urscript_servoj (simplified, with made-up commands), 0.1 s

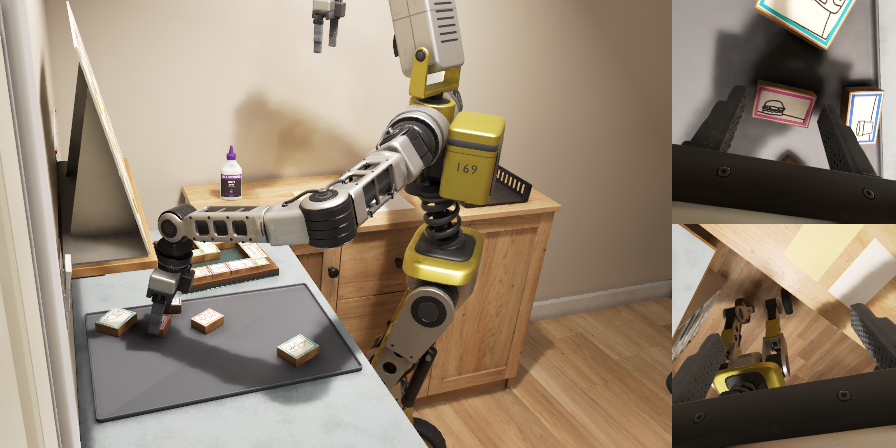R joints -24 140 54 84 -45 108 -144, 387 -253 451, 0 0 -100, 0 -100 0, 110. L joints 52 81 -66 87 -100 65 22, 428 522 38, 20 6 -98, 27 -96 0, 64. Torso joints 452. Base. Camera -180 1444 756, 25 -87 -42, -95 -31 7
right: servoj([-0.4222, 2.4501, 0.9458, 1.4691, -0.7834, 1.8773, -2.5171])
right: rq_move(0)
left: servoj([0.9089, 1.4145, -1.1526, 1.5105, -1.7410, 1.1297, 0.3864])
left: rq_move(107)
set_torso([0.452])
set_base([0.000, 0.000, 0.0000])

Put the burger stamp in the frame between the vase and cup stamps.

left: servoj([0.9119, 1.4089, -1.1510, 1.5006, -1.7348, 1.1404, 0.3787])
left: rq_move(158)
set_base([0.000, 0.000, -0.0003])
